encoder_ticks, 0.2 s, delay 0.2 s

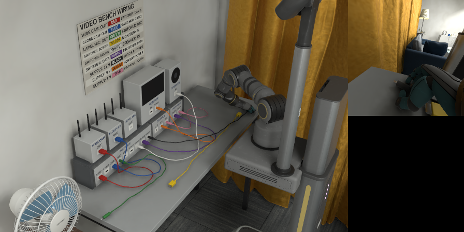R joints 32 77 -13 61 142 -69 5, 324 -429 0, -8 -61 -79, -99 12 0, 11, tips 14 23 91, 14 56 91, 5 36 62. Torso joints 591. Base. Camera -394 1463 1174, 46 -72 -52, -84 -54 0
2414,2919,1904,2744,3667,1266,2103,11,14,23,91,14,56,91,5,36,62,591,0,0,2048

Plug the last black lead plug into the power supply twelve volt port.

2415,2920,1904,2743,3666,1268,2103,5,14,27,91,14,51,91,5,36,62,591,0,0,2048
